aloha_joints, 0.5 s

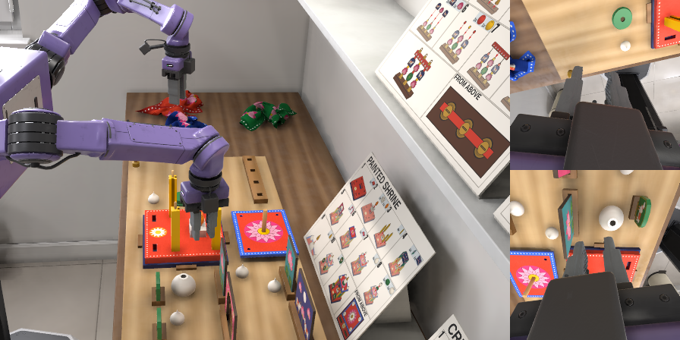R joints 118 24 51 74 -31 -88 124, 595 -172 188, -1 0 -100, -88 -48 1, 24. L joints 155 59 40 114 -27 -107 65, 433 286 299, 1 0 -100, -17 -99 0, 32. Torso joints 769. Base. Camera 798 -1315 1012, -7 87 -50, 99 12 6
[2.699, 1.035, 0.701, 1.993, -0.467, -1.859, 1.130, 0.34, 2.058, 0.423, 0.884, 1.299, -0.539, -1.542, 2.158, 0.25, 0.769, 0.000, 0.000, 0.000]

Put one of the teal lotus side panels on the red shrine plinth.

[2.701, 1.034, 0.698, 1.993, -0.465, -1.865, 1.131, 0.34, 1.917, 0.244, 0.862, 1.003, -0.483, -1.524, 2.280, 0.25, 0.769, 0.000, 0.000, 0.000]
